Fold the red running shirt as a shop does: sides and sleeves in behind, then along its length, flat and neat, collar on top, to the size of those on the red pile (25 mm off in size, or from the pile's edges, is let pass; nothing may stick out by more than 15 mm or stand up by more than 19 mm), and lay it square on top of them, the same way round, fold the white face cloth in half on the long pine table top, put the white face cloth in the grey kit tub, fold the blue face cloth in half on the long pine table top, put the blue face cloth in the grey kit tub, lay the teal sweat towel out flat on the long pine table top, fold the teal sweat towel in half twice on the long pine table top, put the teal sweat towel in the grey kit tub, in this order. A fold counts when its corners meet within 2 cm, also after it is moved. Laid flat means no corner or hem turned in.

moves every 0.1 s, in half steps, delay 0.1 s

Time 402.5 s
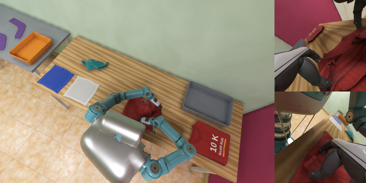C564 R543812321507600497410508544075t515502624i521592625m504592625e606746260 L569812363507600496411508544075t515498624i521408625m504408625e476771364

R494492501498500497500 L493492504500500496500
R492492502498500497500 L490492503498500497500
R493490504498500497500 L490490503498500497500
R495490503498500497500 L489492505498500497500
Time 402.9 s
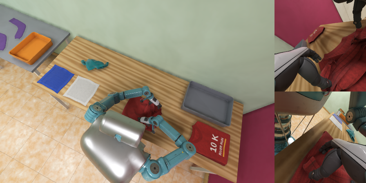C564 R542811321509599496411510544075t515502624i521592625m504592625e605745262 L568810364509599496411510544075t515498624i521408625m504408625e474771364

R493488504498500497500 L490490506498500497500
R490488503498500497500 L488488507498500497500
R490488503498500497500 L488488507498500497500
R493488504498500497500 L485488507498500497500
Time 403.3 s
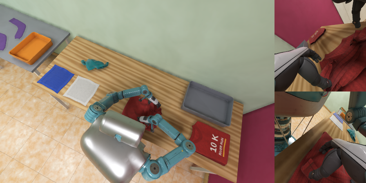C564 R541808322512599494411514543075t515502624i521592625m504592625e605743265 L565808365512599494411514544075t515498624i521408625m504408625e471771365

R493488504500500496500 L487488506498500497500
R493488504 L489488505498500497500
R493490504499500498500 L489490505
R494492501 L491492505499500498500
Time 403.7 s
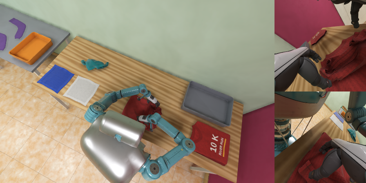C564 R539806323515599493411516543075t515502624i521592625m504592625e604742267 L562805366515599493411516543075t515498624i521408625m504408625e467772366

R496496500499500498500 L495496503
R498496501 L497498502
R498498501
hold
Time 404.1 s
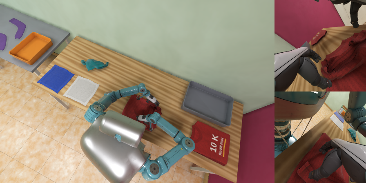C564 R539804323515599493412517543075t515502624i521592625m504592625e603741269 L561805367515599492412517543075t515498624i521408625m504408625e466772367

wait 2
R500502500
R500504500 L498502501499500498500
R501506502499500498500 L494506501
R501508502 L491508501498500497500
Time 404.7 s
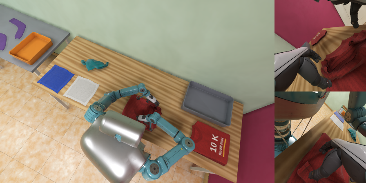C564 R538805323515599493412517543075t515502624i521592625m504592625e603741269 L561805367516598492412518543075t515498624i521408625m504408625e466772367

R503512501499500498500 L491510501499500494500
R505516501498500497500 L491514501499500494500
R505518501498500497500 L491516501496500493500
R505516501498500497500 L491516501496500493500
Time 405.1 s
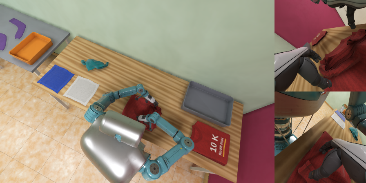C564 R539808324518598491412520543075t515502624i521592625m504592625e603742269 L559807367520598491412522543075t515498624i521408625m504408625e463774366

R507516500498500497500 L493514500495500491500
R509514499500500496500 L495512499497500490500
R509510499500500496500 L496510500496500493500
R508506498498500497500 L498506501496500493500
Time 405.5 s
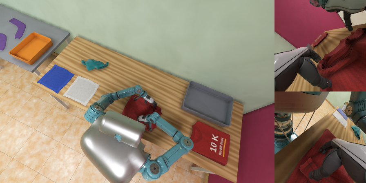C564 R541811323520597491412522543075t515502624i521592625m504592625e602743270 L558810367526596488414528542075t515498624i521408625m504408625e460776364

R511504495 L505504497
R513504494 L510504494
R516502492 L520500490501500497500
R518502491 L525500487
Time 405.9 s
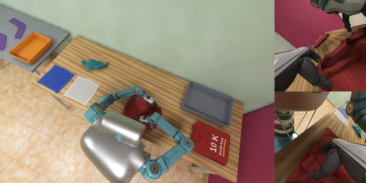C564 R543812322521597490413524543075t515502624i521592625m504592625e603743269 L559811366528595486415531542075t515498624i521408625m504408625e460777363

R520502490 L530502484499500498500
R523502488 L532502483499500498500
R523502488e511490484 L534500482498500497500
R523500488 L533500485
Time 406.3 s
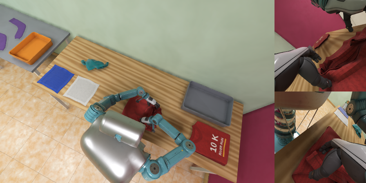C564 R547812321521597490413524543075t515502624i521592625m504592625e605743265 L565811363529594486415533542075t515498624i521408625m504408625e465777361

R523500488 L531500486499500498500
R525502487 L531500486499500498500
R527502486501500502500 L529500487
R527502486 L529500487501500497500
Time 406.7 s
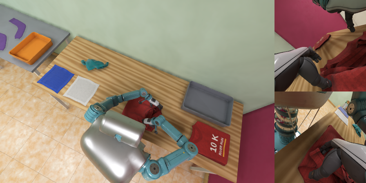C564 R553812318521597490413523543075t515502624i521592625m504592625e607741261 L573811360531594484416535541075t515499624i521408625m504408625e470777359

R527502486501500502500 L529500487500500496500
R528502485501500502500 L530500484
R527502483 L529500487499500498500t501499500
R527502483501500502500 L529500487499500498500
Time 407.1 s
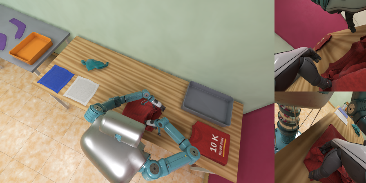C564 R559813315520598491412522543075t515502624i521592625m504592625e609741255 L579811357533593484417536541076t515499624i521408625m504408625e476776357

R530500484501500502500 L531498486
R531500486501500502500 L531500486499500498500
R532502483499500503500 L533500485498500497500
R534502482500500504500 L534500486
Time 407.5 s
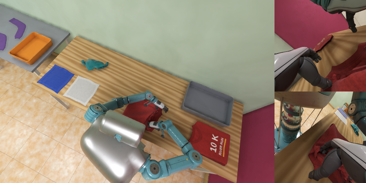C564 R564813312519598491412520543075t515502624i521592625m504592625e611740249 L585811354534593483417537541075t516499624i521408625m504408625e482775355

R534502482 L532500487500500496500t499498501
R530502484501500502500 L529500487
R525502487501500502500 L524498490499498498500
R520498490 L518496491499498498500t500499500
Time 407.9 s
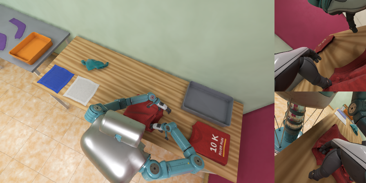C564 R571813308516598492412518543075t515502624i521592625m504592625e612739242 L592811351536592483418540541074t515498625i521408625m504408625e488773352

R514492492 L514492492499500498500t500501499
R512486493 L511486495
R509482495e504484491 L510480497
R508478498e504482495 L507478496
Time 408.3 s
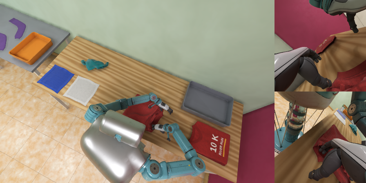C564 R574812306516598492411517543075t515502624i521592625m504592625e613738239 L595809350537591482418541540074t515498624i521408625m504408625e491771351

R504480500 L503480498
R502484499 L502486499
R500488500 L502490499
R500492500 L500492500
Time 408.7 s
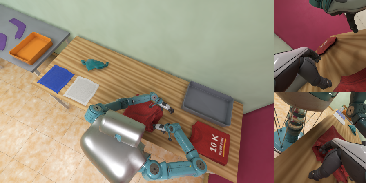C564 R575807306516598492411518543075t515502624i521592625m504592625e613736238 L596805349537591482418541540075t515498624i521408625m504408625e491770352

hold
hold
hold
R500500500501502502500t500495500i500505500m500505500 L498500501t500505500i500495500m500495500
R500498500t500490500i500508501m500511500 L497498502500498500500t500510500i500490500m500490500
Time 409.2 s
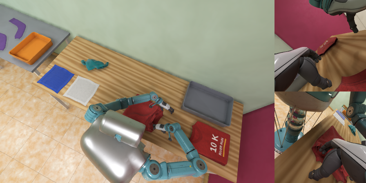C564 R575807306516598492411518543075t515502624i521592625m504592625e613735238 L596804349537591482418541540075t515498624i521408625m504408625e491770352

R501496502500504500500t501488499i500512499m500513500 L492496502501496502500t500513499i500487499m500487500
R501494502500508500500i500508499 L489494505500494504500
R502490503501510502500t500496499i500504499 L484490508500492504500
R502488503501512502500i500502499 L481486507500490504500
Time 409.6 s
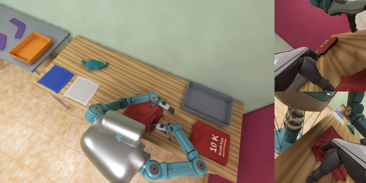C564 R575806306515599492412517545096t515490624i521603625m504604625e613735237 L595803350536592483417540539096t515510624i521396625m504397626e489771353

R503486505501514502500m500501500 L475484508501488506500m500499500
R504484507503516501500 L471484510501486506500
R506482506504520502500 L466482514501484506500
R504480507502522503500 L462480514502482508500
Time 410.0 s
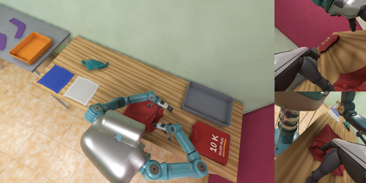C564 R576803307513599492418515555096t515488623i521602625m504606625e614734235 L589800352533593487412536531096t515512623i521394624m504394626e483773356

R505478509502524503500 L457480514502480511500
R507480512504526502500 L454480516502478511500
R509482511505528504500 L451482516502478511500
R508486509503528505500 L451486516503478512500
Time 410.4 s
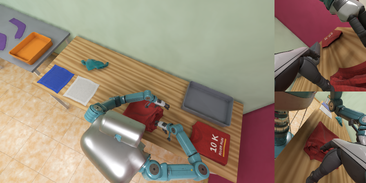C564 R577799309509599492428512569096t515488623i521602626m504606625e614733232 L580796356529596493406529519096t515512623i521394624m504394626e476775358

R506490510502528503500 L451492516503476512500
R507494512502528503500 L450496514502476511500
R505498511502524503500 L455498511499480505500
R503500510502520503500e501496497 L465500507495482503500
